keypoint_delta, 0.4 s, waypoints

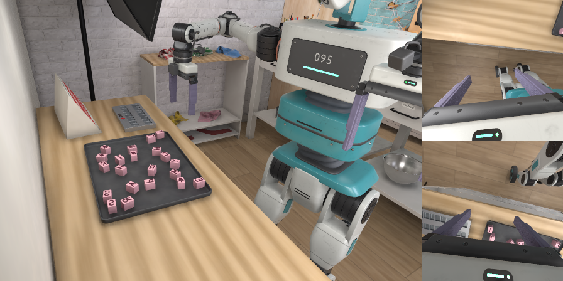R -84 414 1031, 0 100 0, 57 0 -82, 128. L 348 275 477, 0 100 0, -69 0 72, 128. Base. Camera 530, 3 48 88, 100 -6 0

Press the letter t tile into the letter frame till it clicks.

R500500500 L500500500 B519500497
